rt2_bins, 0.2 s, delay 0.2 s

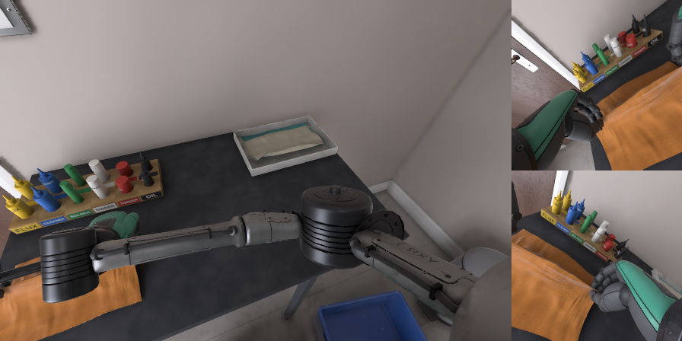R 359 221 57, 1 6 -100, 98 20 2, 0, tips 17 44 123, 22 57 123, 5 54 123, -10 42 60, -22 40 55. L 312 419 58, 4 -5 -100, -97 -22 -3, 0, tips 17 -44 122, 21 -58 123, 4 -55 124, -10 -40 66, -21 -39 60. Base. Head -9 41. Camera 129 -12 512, 67 -11 -74, -15 -99 2

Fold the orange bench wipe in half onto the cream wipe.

0 138 126 148 129 131 126 255 128 128 128 128 128 128 128 128 128 128 128 128 128 128 128 138 126 148 125 130 126 255 128 128 128 128 128 128 128 128 128 128 128 128 128 128 128 128 128 128 128 128
